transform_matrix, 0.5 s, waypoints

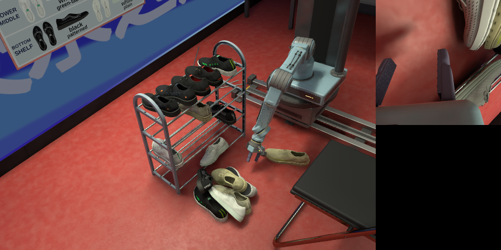R 618 20 88, 55 -3 -83, 80 -24 54, 61. Base. Camera 1738 748 1593, -51 -54 -67, -66 75 -10
matrix: 0.210 0.805 0.555 0.618 0.971 -0.236 -0.026 0.020 0.110 0.544 -0.832 0.088; gripper: 0.061
base: 0.000 0.000 0.000

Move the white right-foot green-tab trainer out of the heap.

matrix: 0.306 0.343 0.888 0.655 0.932 -0.297 -0.206 -0.014 0.193 0.891 -0.411 0.106
